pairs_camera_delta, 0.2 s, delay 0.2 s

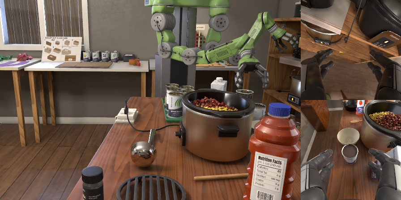R 451 -73 1238, -5 82 -57, -100 -2 5, 90, tips 19 -53 147, 18 53 147, -18 53 146, -18 -53 146. L 912 -349 1845, 69 72 8, 20 -9 -98, 91, tips 18 54 146, 18 -53 147, -18 -54 147, -18 54 146. Base. Camera 444, 1 -96 -26

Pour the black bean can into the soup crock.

R: position x=+1 y=+23 z=-2 grip=+8 thumb thumb_x=+0 thumb_y=-4 thumb_z=+0 index index_x=+0 index_y=+4 index_z=+0 middle middle_x=+0 middle_y=+4 middle_z=+0 ring ring_x=+0 ring_y=-4 ring_z=+0 | L: position x=+0 y=+0 z=+0 | base forward=+0 left=+0 turn_left=+0.0
